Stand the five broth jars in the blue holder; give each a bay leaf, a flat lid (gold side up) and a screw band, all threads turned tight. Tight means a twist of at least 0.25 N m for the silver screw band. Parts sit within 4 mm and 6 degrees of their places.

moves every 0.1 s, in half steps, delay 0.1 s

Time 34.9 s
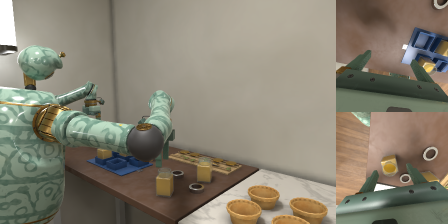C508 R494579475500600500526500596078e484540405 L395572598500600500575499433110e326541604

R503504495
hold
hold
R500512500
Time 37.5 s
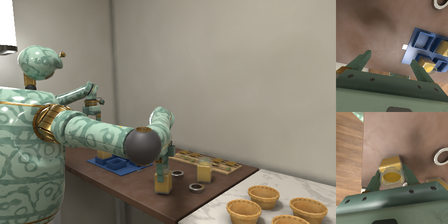C508 R493592476500600500528500596056e483542404 L395572598500600500575500433110e326541604

R429470581500518500500
R426478586502518501500
R426484586502518501500
R426484586500518500500
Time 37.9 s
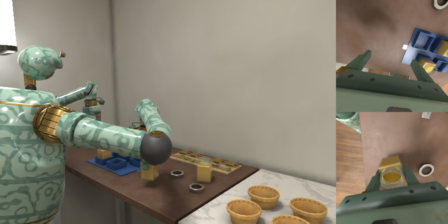C508 R478587494500600500539500592056e490549422 L395572598500600500575500433110e326541604

R427484584500518500500
R427484584502520501500
R424484585502520501500
R424484585502520501500
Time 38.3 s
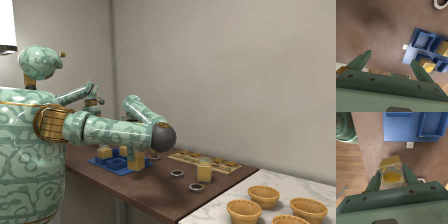C508 R463584512500600500552500586056e494548446 L395572598500600500575500433110e326541604

R427486584502518501500e478486611
R427486584502518501500e469488610
R427490584502518501500e462488603
R433496578502518501500e457490591
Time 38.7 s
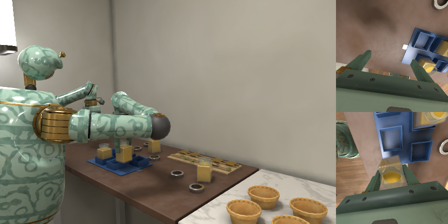C508 R447582530500600500563500578056e490544471 L395572598500600500575500433110e326541604

R449504560502514501500
R469512535501508503500
R486508515
R496502502502502501500
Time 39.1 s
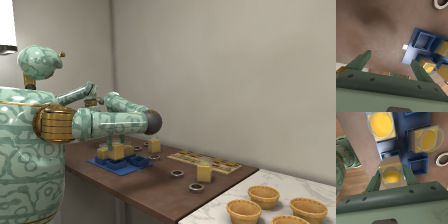C508 R438584542500600499569501572056e482543486 L395572598500600500575499433110e326541604

hold
hold
hold
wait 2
R501498498
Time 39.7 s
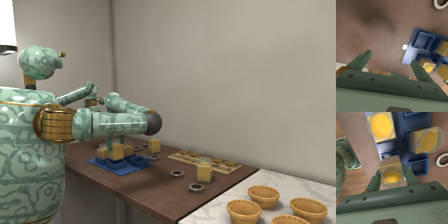C508 R438584542500600500569500572056e482543487 L395572598500600500575499433110e326541604

hold
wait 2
R497506501
R497518501500498500500
R497530501
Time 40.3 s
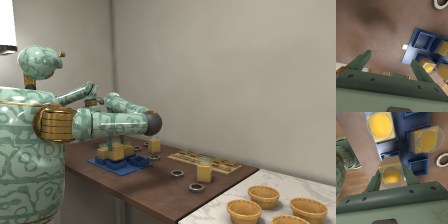C508 R438585542500600500569500572056e482544486 L395572598500600500575499433110e326541604

R498536499
R498534499
R499526497500500500516
R498514499
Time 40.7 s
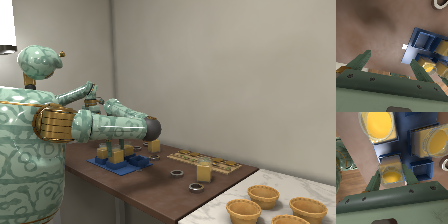C508 R438592542500600500569500573056e481550486 L395572598500600500575499433110e326541604

hold
hold
hold
hold
R501482498
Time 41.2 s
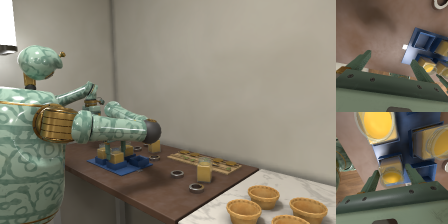C508 R438594542500600500569500573072e481551486 L395572598500600500575499433110e326541604

R501464498e503478502
R508438495e507458500
R520422491500498500500e514440492
R549432481500494500500e525452468
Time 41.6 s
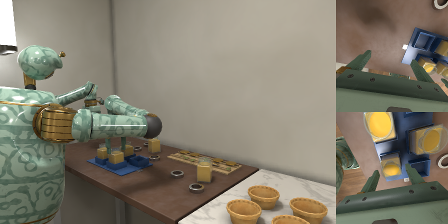C508 R439584541500600500568500573072e482546486 L395572598500600500575499433110e326541604

R576456469500490500506e532478445
R593480461500488500500
R598496460500486500500
R601500459498486499500
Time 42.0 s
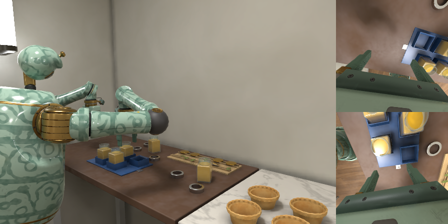C508 R455577535499600501563500578078e488540476 L395572598500600500575499433110e326541604

R601500459498486499500
R598500460500488500500e516520437
R598502460500488500500
R600502461499488497500e510506443
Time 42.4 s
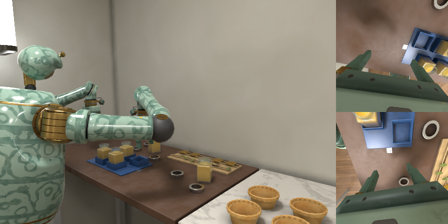C508 R477577526499600500555500584078e493543461 L394572598501600500575499433110e326541604

R597498461499488497500e507496450
R598498460499488497500
R600500461500486500500
R600502461500486500500
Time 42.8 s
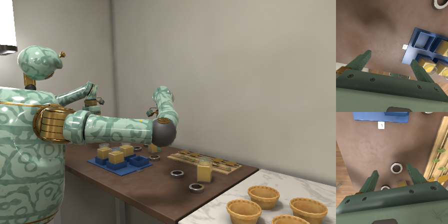C508 R498577517500600500547500589078e494544450 L394572598500600500575499433110e326541604

R598500460501488498500
R597500461499488497500e501498484
R597502461499486497500e500498493
R596506463499488497500e498508503
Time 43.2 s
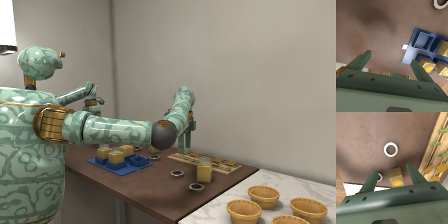C508 R519577509499600500537500593078e494545445 L395572598500600500575499433110e326541604

R588510465501488498500
R565516475501492498500
R537518486499496497500
R514510497499498497500
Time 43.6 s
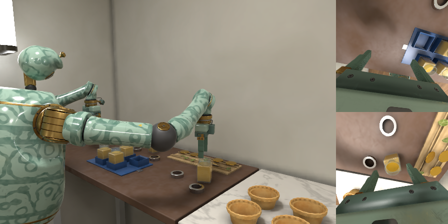C508 R535580502499600500531500595078e494547447 L395572598500600500575499433110e326541604

R503502499
hold
hold
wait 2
R497498501
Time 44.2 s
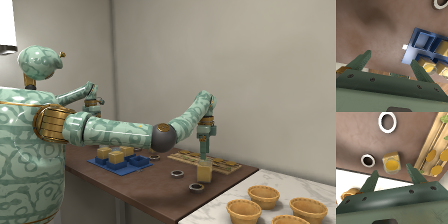C508 R536581502500600500530500595078e494548447 L395572598500600500575499433110e326541604

hold
hold
hold
R500512500
R498528499
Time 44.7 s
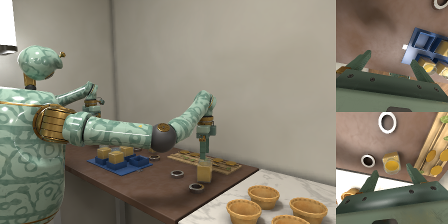C508 R536581502500600500530500595078e494548447 L395572598500600500575499433110e326541604

R497548501
R498560499
R500554500
R500538500
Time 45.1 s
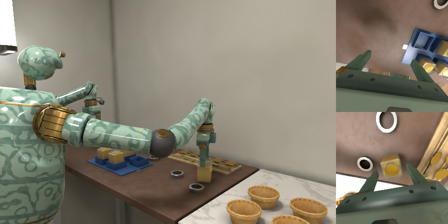C508 R536590502500600500530500595078e493553447 L395572598500600500575499433110e326541604

R498516499
R498504499
hold
R498500499500500500460
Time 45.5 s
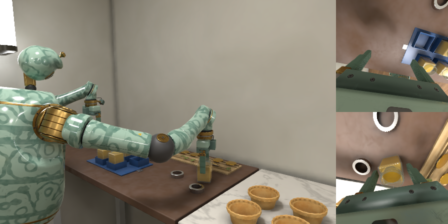C508 R536595502500600500530500595078e492556446 L395572598500600500575499433110e326541604

R498500499500500500460
R500498500500500500460
R500498500500500500490
R500498500500500500490
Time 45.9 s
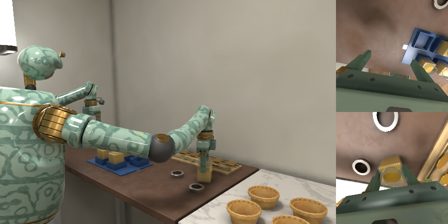C508 R536596502500600500530500595056e492556446 L395572598500600500575499433110e326541604

R498498499500500500490
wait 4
R493482503
R485466509500502500500
R458454526500508500500
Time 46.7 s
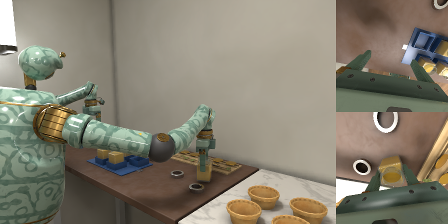C508 R535594502500600500530500595056e492556446 L395572598500600500575500433110e326541604

R431450542500514500500
R414462555502516501500
R406476560501516503500
R405484561499516502500
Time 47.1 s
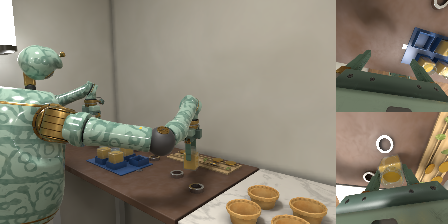C508 R521586512500600500539500592056e493551447 L395572598500600500575500433110e326541604

R403486562500518500500
R402488564502518501500e496492545
R403488562502516501500
R402488564500516500500
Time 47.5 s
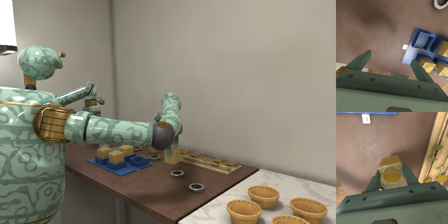C508 R501584525500600500551500586056e493548455 L395572598500600500575500433110e326541604

R403488562500518500500
R404488560501518503500
R404490560502516501500
R406494560500516500500e473490570
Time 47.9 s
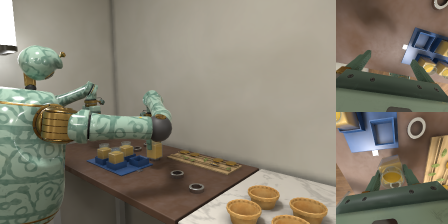C508 R481582539500600500561500579056e491544468 L395572598500600500575500433110e326541604

R410498557500516500500
R434506541502512501500
R461512525502506501500
R485508509
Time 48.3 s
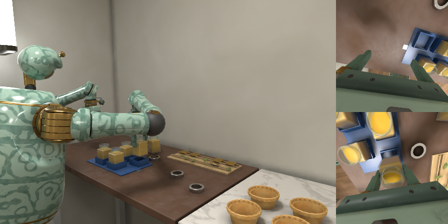C508 R464583550500600500569500573056e485543481 L394572598500600500575499433110e326541604

R494500501500502500500
hold
hold
R501506498500498500500
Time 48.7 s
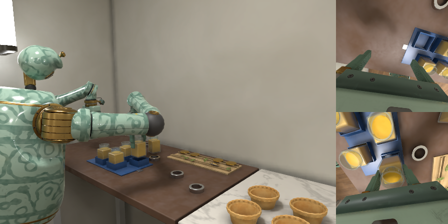C508 R463584550500600500570500572056e484543483 L395572598500600500575499433110e326541604

R501518498
R501532498502498501500
R498538499
R498534499
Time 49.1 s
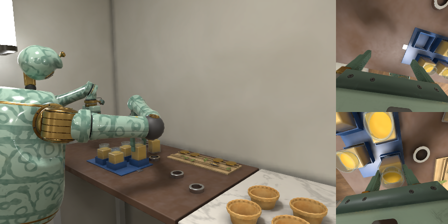C508 R464589550499600500569500573056e484546482 L395572598500600500575499433110e326541604

R498526499501500498516
R499514497
hold
hold
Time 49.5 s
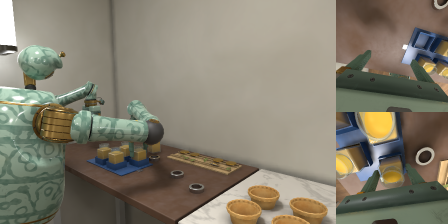C508 R463594550500600501569499573072e484551482 L395572598500600500575499433110e326541604

R500500500
hold
hold
hold
R498486499
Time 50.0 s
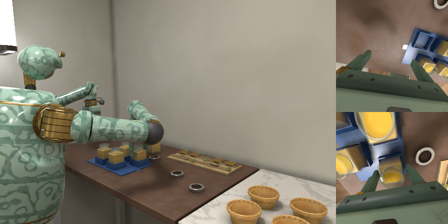C508 R463594550500600501569499573072e484551482 L395572598500600500575499433110e326541604

R498472499
R500448500
R500430500e504454509
R500420500e502446508
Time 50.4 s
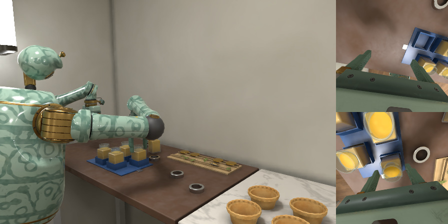C508 R463586550500600501569499573072e484547482 L395572598500600500575499433110e326541604

R498422499e500444507
R499440497e499454506
R499462497e499472502
R500482500
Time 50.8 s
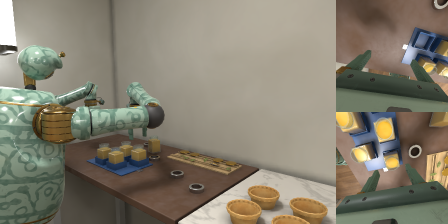C508 R463572550500600501569499573072e485536483 L394572598500600500575499433110e326541604

hold
hold
hold
B500499503
B499495512
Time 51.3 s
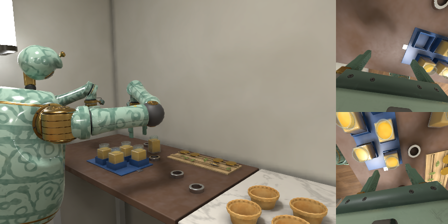C508 R463571551500600501569499573072e484534483 L395572598500600500575499433110e326541604

B499490524
B499485537
B498481549
B498477558
